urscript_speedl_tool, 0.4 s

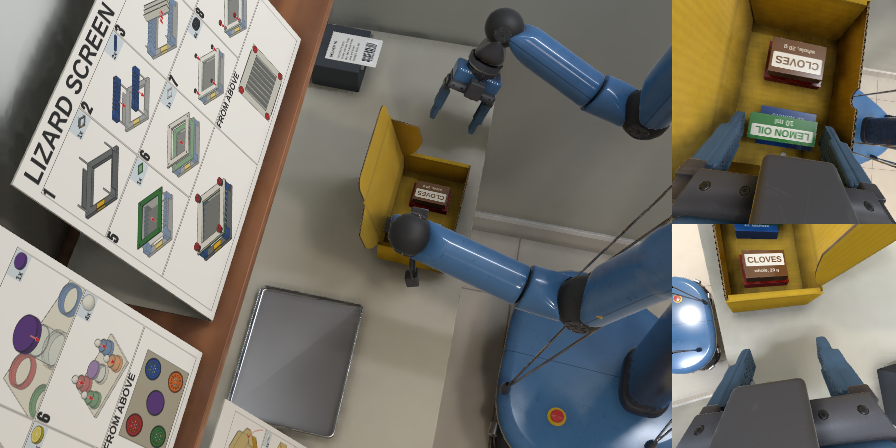R 196 1527 1041, -38 86 -35, -92 -31 25, 76. L 117 1581 810, 14 87 48, 96 0 -27, 92. Base. Camera 2506, -3 89 46, 100 3 0

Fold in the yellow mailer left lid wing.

speedl(in_tool([0.021, 0.001, 0.008, 0.11, 0.02, 0.06]), a=5) # right
rq_move(48) # right
speedl(in_tool([0.004, 0.011, -0.148, 0.01, 0.12, 0.00]), a=5) # left
rq_move(114) # left
set_base([0.000, 0.000, 0.000])
